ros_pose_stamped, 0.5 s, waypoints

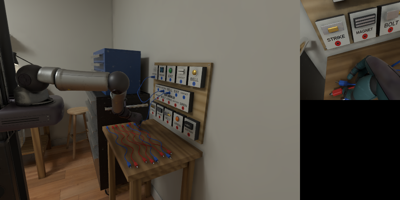R 633 215 38, 36 63 -69, 87 -49 0, 11, tips 14 29 125, 15 65 126, 7 44 74, -10 40 66, -21 39 59. Base. Camera 200 -785 456, 46 86 -23, 89 -46 4
pose: {position: {x: 0.6332, y: 0.2149, z: 0.0379}, orientation: {x: -0.795, y: -0.463, z: -0.339, w: 0.196}}
gripper: {position: 0.0108}
thumb: {thumb_x: 0.0144, thumb_y: 0.0288, thumb_z: 0.1245}
index: {index_x: 0.0154, index_y: 0.0654, index_z: 0.1256}
middle: {middle_x: 0.0066, middle_y: 0.0438, middle_z: 0.0738}
ring: {ring_x: -0.0098, ring_y: 0.0402, ring_z: 0.0656}
little: {little_x: -0.0213, little_y: 0.0390, little_z: 0.0591}
base: {forward: 0.0000, left: 0.0000, turn_left: 0.000}

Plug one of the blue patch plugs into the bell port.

pose: {position: {x: 0.6565, y: 0.2242, z: 0.0226}, orientation: {x: -0.777, y: -0.495, z: -0.326, w: 0.210}}
gripper: {position: 0.0107}
thumb: {thumb_x: 0.0145, thumb_y: 0.0289, thumb_z: 0.1245}
index: {index_x: 0.0149, index_y: 0.0651, index_z: 0.1256}
middle: {middle_x: 0.0065, middle_y: 0.0440, middle_z: 0.0734}
little: {little_x: -0.0211, little_y: 0.0390, little_z: 0.0593}
